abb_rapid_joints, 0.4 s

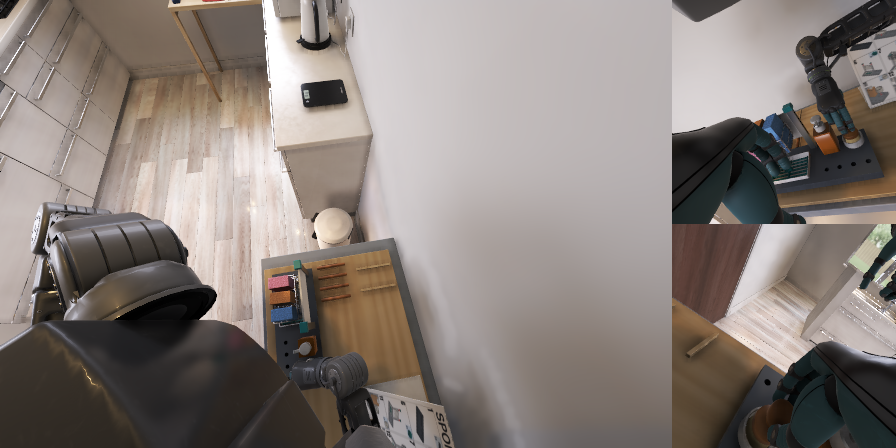R joints -10 29 -63 120 -139 87 96, 42 -19 103, -2 -1 -100, -86 51 2, 22, tips 15 28 124, 24 65 126, 6 65 125, -10 43 56. L joints -41 56 -108 121 -102 -98 112, -150 163 244, 19 -9 -98, -97 11 -20, 52, tips 15 -13 125, 23 -81 126, 7 -80 125, -10 -40 66. Torso joints 707. Base. Camera 197 45 887, 25 30 -92, 77 -64 0
T_ROB_R: MoveAbsJ [-9.8,28.7,-63.1,120.2,-138.6,86.8,96.2], vmax, fine, tool0;
T_ROB_R: g_MoveTo 22.3;
T_ROB_R: Set_thumb [14.6,27.7,124.2];
T_ROB_R: Set_index [24.3,64.6,125.8];
T_ROB_R: Set_middle [5.7,65.4,124.7];
T_ROB_R: Set_ring [-10.0,43.3,55.5];
T_ROB_L: MoveAbsJ [-40.9,56.2,-108.5,120.6,-101.9,-98.2,111.8], vmax, fine, tool0;
T_ROB_L: g_MoveTo 52.0;
T_ROB_L: Set_thumb [14.8,-13.4,124.6];
T_ROB_L: Set_index [23.4,-80.5,125.6];
T_ROB_L: Set_middle [6.6,-80.3,125.0];
T_ROB_L: Set_ring [-9.8,-40.2,66.0];
Set_torso [707.1];
Set_base [0.0,0.0,0.0];

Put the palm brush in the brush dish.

T_ROB_R: MoveAbsJ [-9.7,28.4,-63.1,118.2,-138.4,85.4,95.0], vmax, fine, tool0;
T_ROB_R: g_MoveTo 7.3;
T_ROB_R: Set_thumb [16.7,44.6,119.2];
T_ROB_R: Set_index [22.3,53.6,122.7];
T_ROB_R: Set_middle [5.6,60.0,122.7];
T_ROB_R: Set_ring [-9.9,42.8,55.7];
T_ROB_L: g_MoveTo 52.3;
T_ROB_L: Set_middle [6.5,-79.6,124.7];
T_ROB_L: Set_ring [-9.8,-40.2,65.8];
Set_base [0.1,0.1,0.0];
